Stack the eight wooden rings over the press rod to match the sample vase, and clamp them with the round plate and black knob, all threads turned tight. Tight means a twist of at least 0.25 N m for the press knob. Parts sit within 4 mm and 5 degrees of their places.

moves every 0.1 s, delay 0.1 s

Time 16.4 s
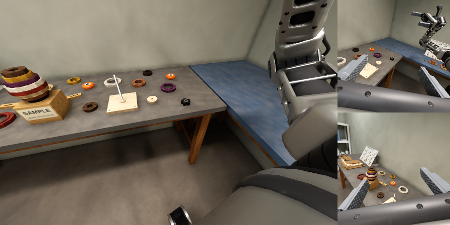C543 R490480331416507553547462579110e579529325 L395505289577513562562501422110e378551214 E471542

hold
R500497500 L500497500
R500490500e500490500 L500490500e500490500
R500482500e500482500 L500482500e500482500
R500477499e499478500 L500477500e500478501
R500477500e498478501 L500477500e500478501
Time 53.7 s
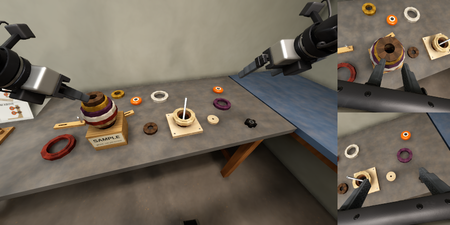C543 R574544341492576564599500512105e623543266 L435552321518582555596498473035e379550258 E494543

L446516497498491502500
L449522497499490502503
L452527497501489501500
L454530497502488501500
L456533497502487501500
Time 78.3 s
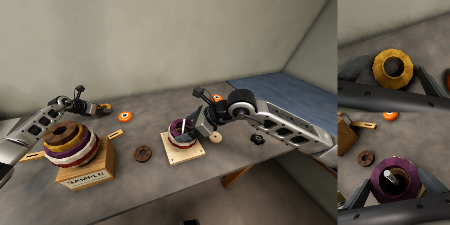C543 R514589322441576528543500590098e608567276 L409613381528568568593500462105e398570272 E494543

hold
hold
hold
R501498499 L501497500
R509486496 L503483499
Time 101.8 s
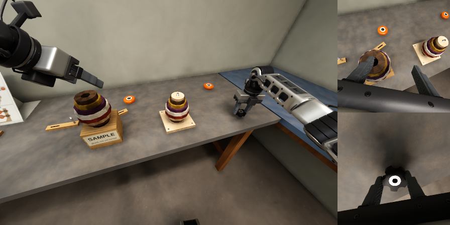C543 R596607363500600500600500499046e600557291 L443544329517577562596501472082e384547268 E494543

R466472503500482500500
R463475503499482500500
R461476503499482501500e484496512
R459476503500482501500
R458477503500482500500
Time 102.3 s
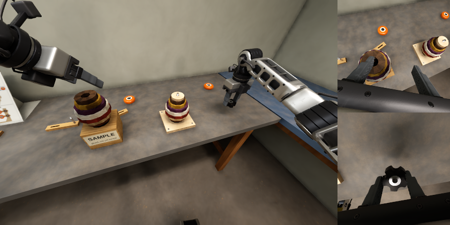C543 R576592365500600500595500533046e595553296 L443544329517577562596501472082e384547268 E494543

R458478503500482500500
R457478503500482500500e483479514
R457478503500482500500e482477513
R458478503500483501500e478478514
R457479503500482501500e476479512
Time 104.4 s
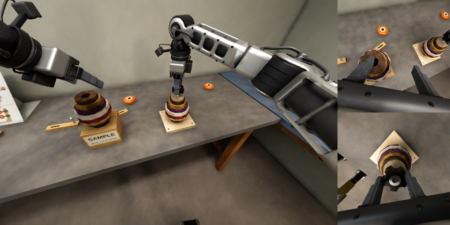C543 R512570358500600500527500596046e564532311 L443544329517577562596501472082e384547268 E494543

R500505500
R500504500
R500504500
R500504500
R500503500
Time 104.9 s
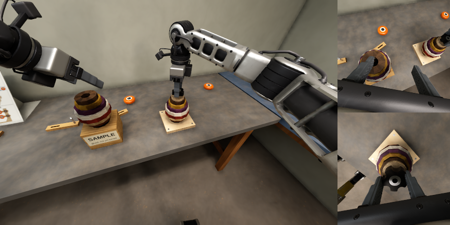C543 R512573358500600500527500596046e564533311 L443544329517577562596501472082e384547268 E494543

hold
hold
R500501501500522500500
R499501501500544500500
R499501501500551500500
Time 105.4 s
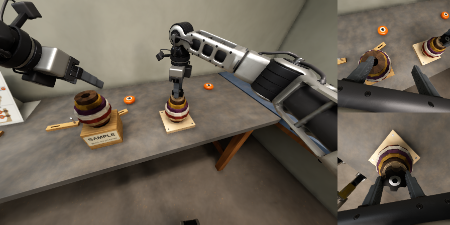C543 R512574359500600500540500592046e564534311 L443544329517577562596501472082e384547268 E494543

R499501501500552500500
R500501501500552500500
R500501501500552500500
R500501502500552500500
R500501502500552500500
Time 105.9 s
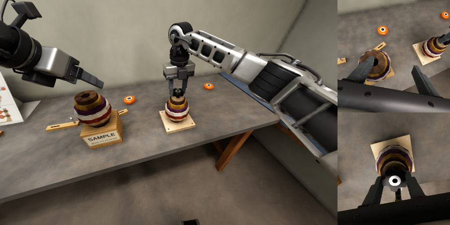C543 R512574359500600500598500517046e563535311 L443544329517577562596500472082e384547268 E494543

R500501502500552500500
R501501502500552500500
R501501501500552500500
R501501501500552500500
R501501501500552500500e503498499
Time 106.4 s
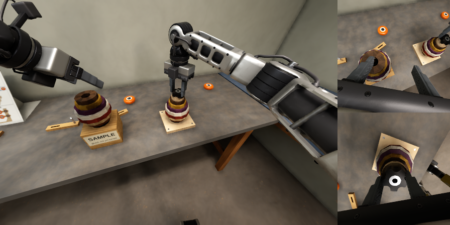C543 R512574360500600500568500427046e562536311 L443544329517577562596501472082e384547268 E494543

R501501501500553500500
R501501501500552500500
R501501501500548500500
R501501501500530500500
R501501501500511500500
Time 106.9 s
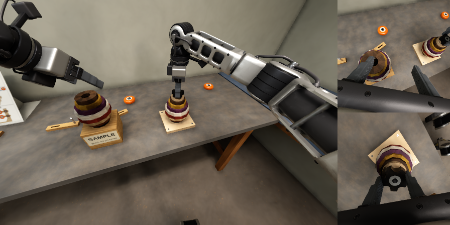C543 R512574360500600500478500402046e563536311 L443544329517577562596501472082e384547268 E494543

hold
hold
R500500500
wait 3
R500501501500499500517
R500501501500495500500
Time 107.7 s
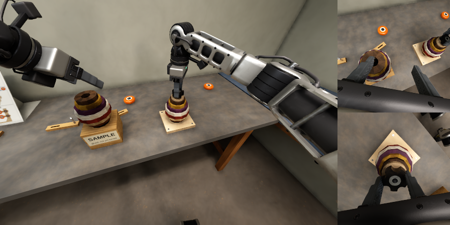C543 R512574360500600500469500405046e563536311 L443544329517577562596501472082e384547268 E494543

R500501501500476500500
R499500500500457500500
R499499499500449500500
R499500499500447500500
R499500500500447500500
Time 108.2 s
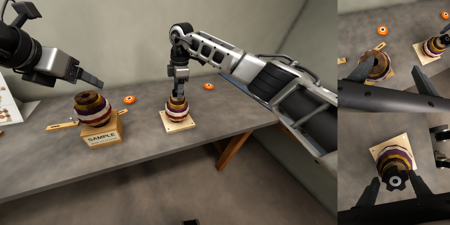C543 R512574360500600500523500403063e563535311 L443544329517577562596501472082e384547268 E494543

R500500500500447500500
R500500499500447501500
R500500499500448501500
R500500499500448500500
R500500500501447500500
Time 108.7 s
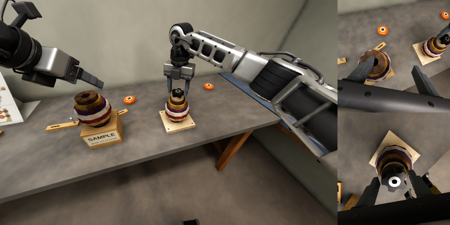C543 R512575359500600499595500468063e563534311 L443544329517577562596501472082e384547268 E494543

R501500500500447500500
R501500500500447500500
R500500500500447500500
R500500500500448500500
R500500500500448500500
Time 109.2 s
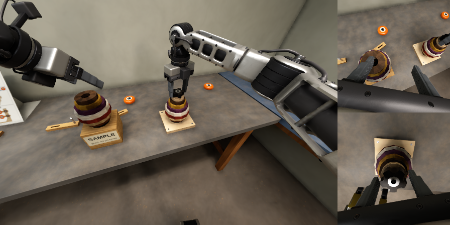C543 R512575359500600500578500563063e564532311 L443544329517577562596501472082e384547268 E494543

R501500501500447500500
R501500501500447500500
R500500501500447500500
R499500500500447500500
R499500500500448500500
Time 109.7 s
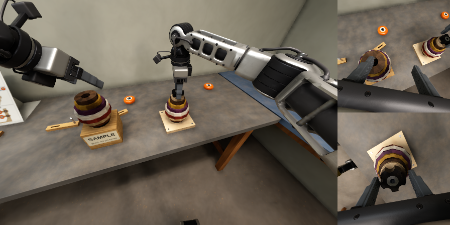C543 R512575360500600500488500599063e564531311 L443544329517577562596501472082e384547268 E494543

R499500500500448500500
R499500500500447500500
R499500500499447500500
R500500500499447500500
R500500499500447500500
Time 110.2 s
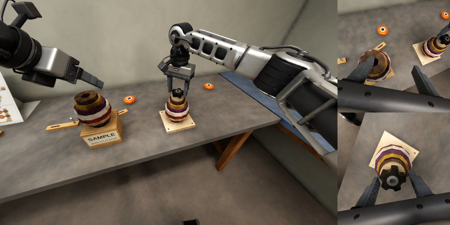C543 R512575360500600500410500543063e564531311 L443544329517577562596501472082e384547268 E494543

R500500499500447500500
R500500499500448500500
R499500499500451500500
R500500499500470500500
R500500499500490500500
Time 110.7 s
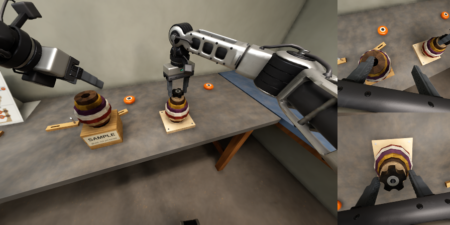C543 R512575359500600500414500449063e564530311 L443544329517577562596501472082e384547268 E494543

R500500500
R500500500500500500500
R500500500500500500472
R500500500500501500500
hold
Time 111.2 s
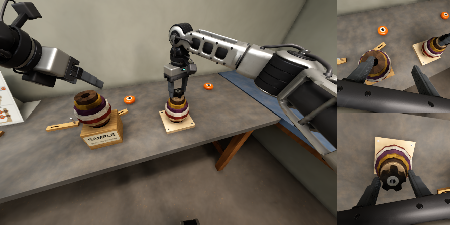C543 R512575359500600500419500441047e565530311 L443544329517577562596501472082e384547268 E494543

R500500501500501500500
R500500501500505500500
R500500501500524500500
R500500502500543500500
R500500502500551500500
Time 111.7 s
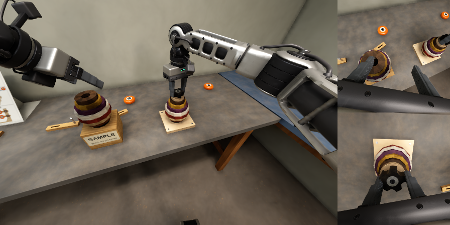C543 R512575359500600500411500455046e564530311 L443544329517577562596501472082e384547268 E494543

R500500502500553500500
R500500502500553500500
R501500502500553500500
R501500502500553500500e498505501
R501500502500553500500
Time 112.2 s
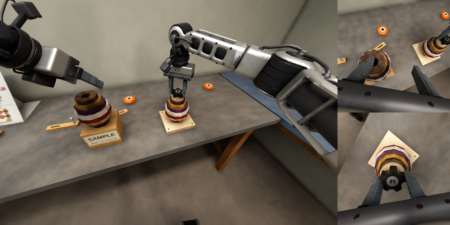C543 R512575359500600500413500550046e564530311 L443544329517577562596501472082e384547268 E494543

R501500502500554500500
R501500502500554500500
R501500501500553500500
R501500501500553500500
R501500501500553500500
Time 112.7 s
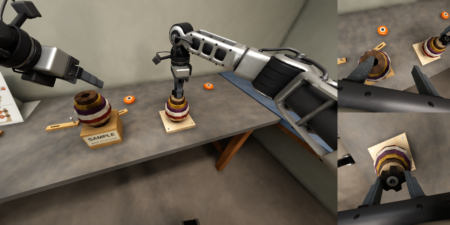C543 R512574360500600500496500600046e564532311 L443544329517577562596501472082e384547268 E494543

R501500501500553500500
R501500501500553500500
R501500500500553500500
R501500500500553500500
R501500500500553500500
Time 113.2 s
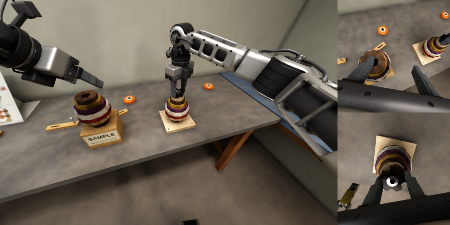C543 R513575359500600500582500557046e564533311 L443544329517577562596501472082e384547268 E494543

R500500500500554500500
R500500500500554500500
R500500500500553500500
R500500500500553500500
R500500500500553500500
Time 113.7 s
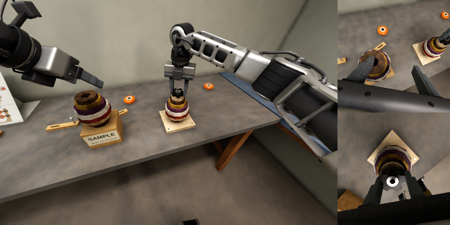C543 R513575359500600500592500461046e565534311 L443544329517577562596501472082e384547268 E494543

R500500501500553500500
R499500501500553500500
R499500501500553500500
R499500501500553500500e497505500
R500500501500550500500
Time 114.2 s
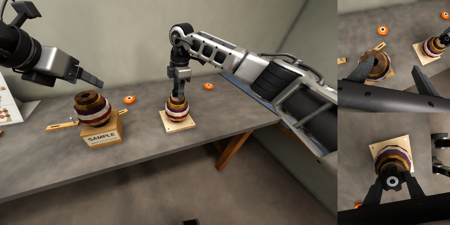C543 R512575359500600500517500401046e564535311 L443544329517577562596501472082e384547268 E494543

R500500501500531500500
R500500501500511500500
hold
hold
R501500501500500500517
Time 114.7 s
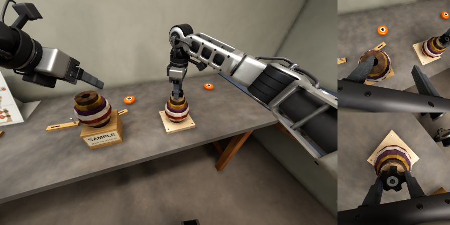C543 R512575359500600500469500405046e563537311 L443545329517577562596501472082e384547268 E494543

R501500501500495500500
R501500500500476500500
R501500500500457500500
R501500501500449500500
R500500501500448500500
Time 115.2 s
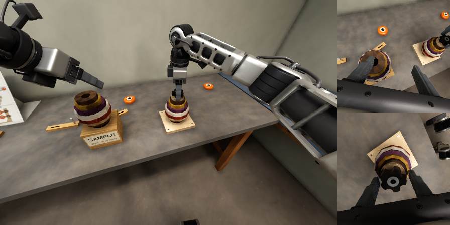C543 R512575359500600500504500400063e564536311 L443544329517577562596501472082e384547268 E494543

R500500500500447500500
R500500500500447500500
R500500501500447500500
R500500501500448500500
R500500501500448500500
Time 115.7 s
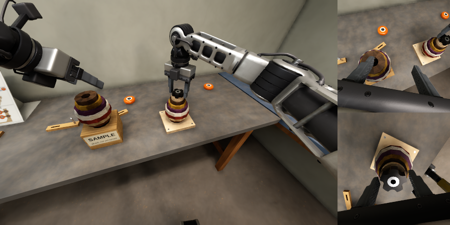C543 R512575359500600500586500450063e564534311 L443544329517577562596501472082e384547268 E494543

R500499501500447500500
R500499500500447500500
R499500500500447500500
R500501500500447500500
R500500500500447500500
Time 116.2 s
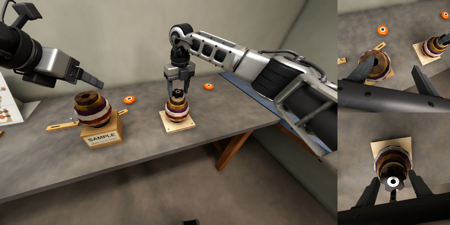C543 R512575359501600500589499546063e564533311 L443544329517577562596501472082e384547268 E494543

R500500500500448500500
R500500499500448500500
R500500499500447500500
R500500500499447500500
R500500500499447500500
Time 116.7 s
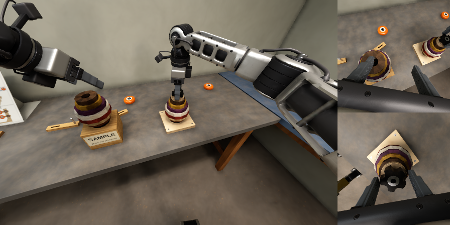C543 R512575359500600500509499600063e565532311 L443544329517577562596501472082e384547268 E494543

R500500500500447500500
R500500500500448500500
R501500500500448500500
R501500500500447500500
R501500501500447500500
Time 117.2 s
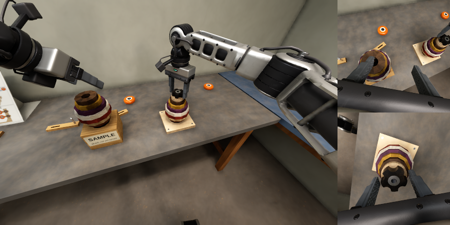C543 R512575359500600500421500561063e565531311 L443544329517577562596501472082e384547268 E494543

R500500501500447500500
R500500501500447500500
R500500501500447500500
R500500501500451500500
R500500500500470500500
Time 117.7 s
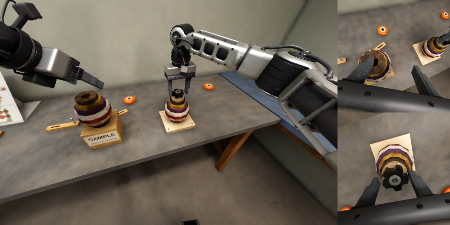C543 R513575360500600500406500465063e565530311 L443544329517577562596501472082e384547268 E494543

R500500500500490500500
hold
hold
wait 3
R500500499
hold
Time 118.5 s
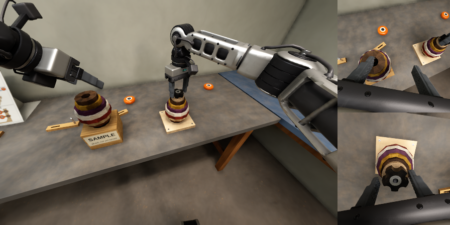C543 R513575360500600500419500441063e565530311 L443544329517577562596501472082e384547268 E494543

hold
hold
R500500500500500500471
R500500500500501500500
hold
R500500500500505500500
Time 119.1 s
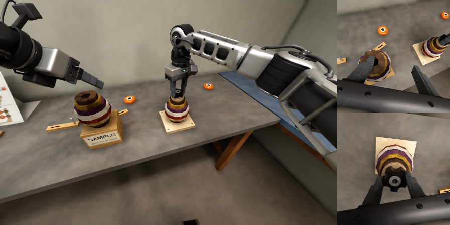C543 R513575359500600500419500442046e565530311 L443544329517577562596501472082e384547268 E494543

R500500500500524500500
R500500500500543500500
R500500500500551500500
R500500499500552500500e499506501
R500500499500553500500
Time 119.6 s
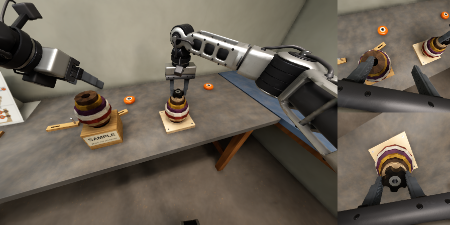C543 R513575359500600500400500502046e565530311 L443544329517577562596501472082e384547268 E494543

R500500499500553500500
R500500500500553500500
R500500500500553500500
R499500500500553500500
R499500500500553500500
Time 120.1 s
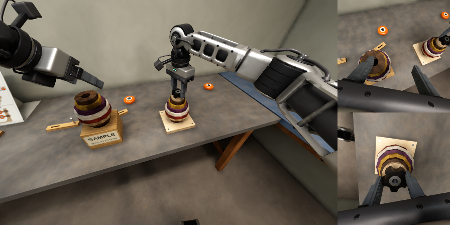C543 R512575359500600500449500586046e565532311 L443544329517577562596500472082e384547268 E494543

R499500500500553500500
R499500500500552500500
R499500500500552500500
R499500501500553500500
R499500501500553500500
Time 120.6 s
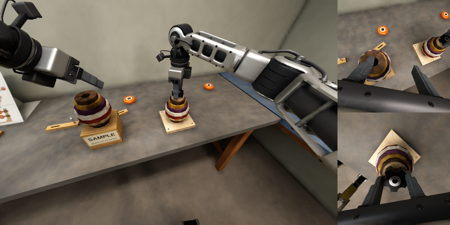C543 R512575358500600500545500589046e564533311 L443544329517577562596501472082e384547268 E494543

R499500501500553500500
R500500501500553500500
R500500501500553500500
R500500501500553500500
R500500501500552500500
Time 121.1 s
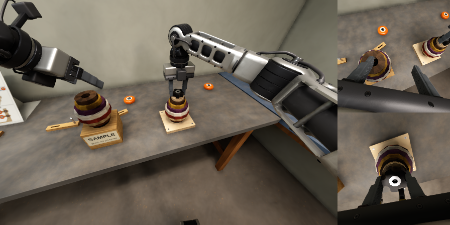C543 R512575359500600500600500510046e564534311 L443544329517577562596500472082e384547268 E494543

R500500501500552500500
R501500501500553500500
R501500501500553500500
R501500501500553500500
R501500501500553500500
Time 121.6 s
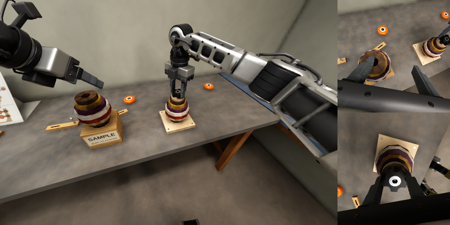C543 R512575359500600500562500421046e563535311 L443544329517577562596501472082e384547268 E494543

R501500501500553499500
R501500500500553499500
R501500500500549500500
R501500500500530500500
hold
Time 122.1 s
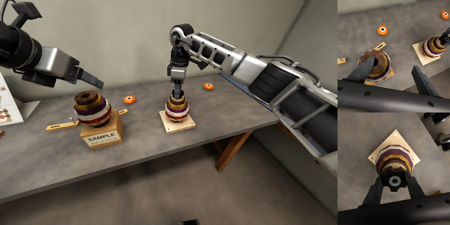C543 R512575360500600500473500404046e563536311 L443544329517577562596501472082e384547268 E494543

R500500500500502500500
hold
hold
R500500500500499500517
R500500500500495500500
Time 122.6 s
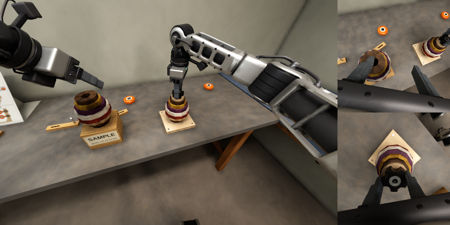C543 R512575360500600500469500405049e564536311 L443544329517577562596501472082e384547268 E494543

R500500500500476500500
R499500500500457500500
R499500500500449500500
R499500499500448500500
R499500499500447500500
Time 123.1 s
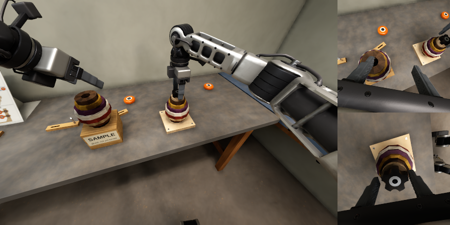C543 R512575360500600500533500406063e563535311 L443544329517577562596501472082e384547268 E494543

R500500499500447500500
R500500499500447500500
R500500500500447500500
R500500500501448500500
R500500500501448500500
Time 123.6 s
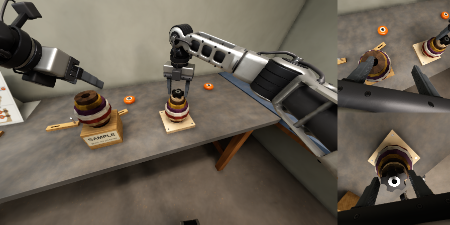C543 R512575359500600500597500478063e564534311 L443544329517577562596501472082e384547268 E494543

R501500500500447500500
R501500499499447500500
R500500500500447500500
R500500500500447500500
R500500500500447500500
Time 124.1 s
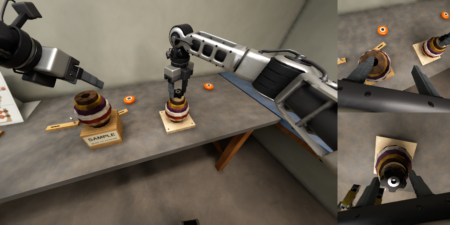C543 R512575359500600500571500570063e564532311 L443544329517577562596501472082e384547268 E494543

R500500501500448500500
R500499501500448500500
R500499500500447500500
R500500500500447500500
R499501500500447500500
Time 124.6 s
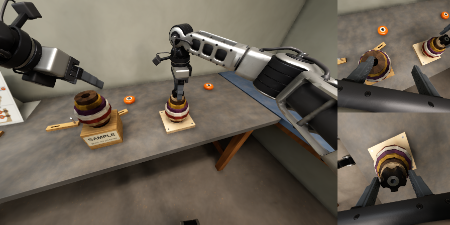C543 R512575359500600500478500598063e565531311 L443544329517577562596501472082e384547268 E494543

R499500500500447500500
R499500500500447500500
R500500500500448500500
R500500500499448500500
R499500499500447500500
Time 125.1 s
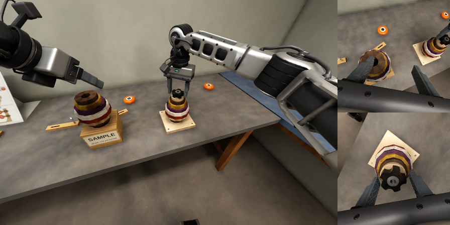C543 R512575359500600500406500534063e565531311 L443544329517577562596501472082e384547268 E494543

R499500499500447500500
R500500499500447500500
R500500499500451500500
R500500499500470500500
R500500500500490500500
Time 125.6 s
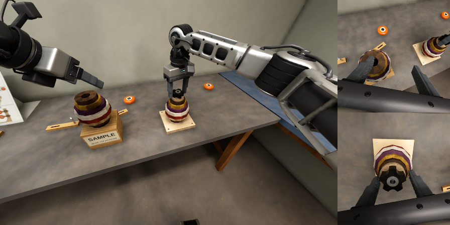C543 R512575359500600500417500444063e565530311 L443544329517577562596501472082e384547268 E494543

hold
hold
R500500500500501500472
hold
R500500500500501500500
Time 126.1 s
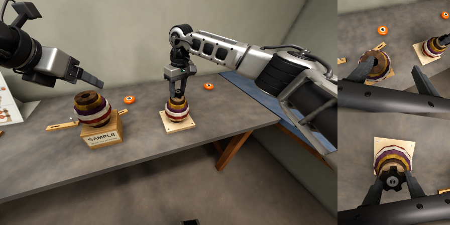C543 R512575359500600500419500441046e565530311 L443544329517577562596501472082e384547268 E494543

R500500500500505500500
R500500501500524500500
R500500501500543500500
R500500501500551500500
R500500501500552500500e498505501
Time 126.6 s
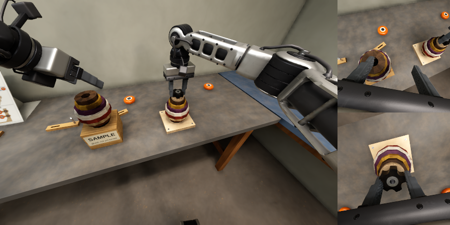C543 R512575359500600500402500482046e565530311 L443544329517577562596500472082e384547268 E494543

R500500501500553500500
R501500501500553500500
R501500501500553500500
R501500501500553500500
R501500501500552500500
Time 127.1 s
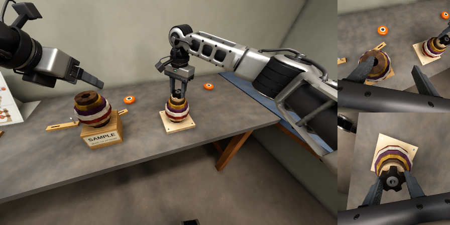C543 R512576359500600500433500574046e564532311 L443544329517577562596501472082e384547268 E494543

R501500501500552500500
R501500500500553500500
R501500500500553500500
R501500500500553500500
R501500500500553500500
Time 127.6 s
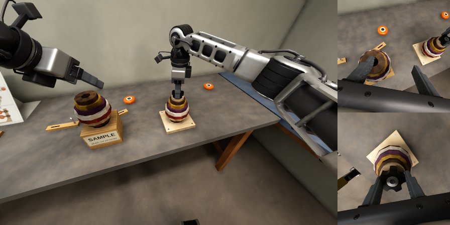C543 R512576360500600500526500597046e564533311 L443544329517577562596501472082e384547268 E494543

R501500500500553500500
R501500499500553500500
R501500499500553500500
R500500499500552500500
R500500499500552500500
